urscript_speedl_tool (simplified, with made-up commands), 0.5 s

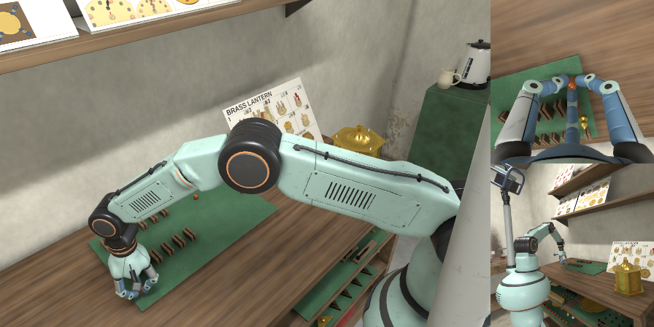R -303 735 524, 0 100 0, -100 0 4, 12, tips 0 -15 146, 12 7 146, -13 7 146. Base. Camera 1587, -3 57 82, 100 5 0

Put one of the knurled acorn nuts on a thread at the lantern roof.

speedl(in_tool([-0.070, -0.100, -0.024, 0.00, 0.00, -0.16]), a=5)
rq_move(255)
set_thumb([0.000, 0.000, 0.000])
set_index([0.000, 0.000, 0.000])
set_middle([0.000, 0.000, 0.000])
set_base([0.000, 0.000, 0.000])
